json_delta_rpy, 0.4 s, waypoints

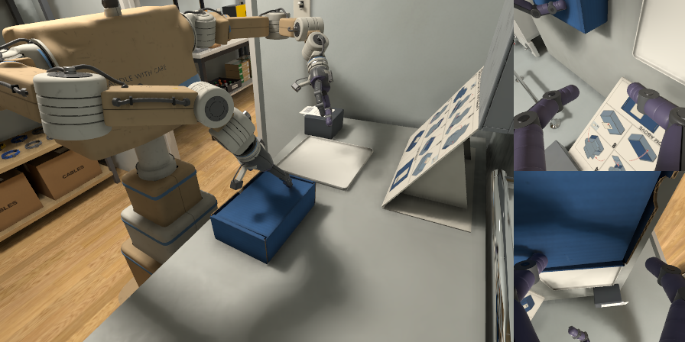R 421 47 94, -10 58 -81, -99 -1 12, 102, tips 0 -62 145, 0 57 147. L 479 261 183, 46 -64 -61, 0 69 -72, 50, tips 0 37 146, 0 -29 147. Base. Camera 799 -472 525, -52 66 -54, 81 58 -8

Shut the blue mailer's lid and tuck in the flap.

{"right": {"position": {"x": -0.4, "y": -1.6, "z": -2.6}, "rotation": {"roll": -0.2, "pitch": 0.9, "yaw": -0.3}, "grip": 0.78, "thumb": {"thumb_x": 0.0, "thumb_y": 3.9, "thumb_z": 1.1}, "index": {"index_x": 0.0, "index_y": -0.4, "index_z": 0.1}}, "left": {"position": {"x": 11.5, "y": 15.9, "z": 2.1}, "rotation": {"roll": -7.8, "pitch": 13.7, "yaw": 25.9}, "grip": 0.29, "thumb": {"thumb_x": 0.0, "thumb_y": -10.3, "thumb_z": -0.6}, "index": {"index_x": 0.0, "index_y": 2.4, "index_z": -0.7}}, "base": {"forward": 0.1, "left": 0.2, "turn_left": 0.0}}
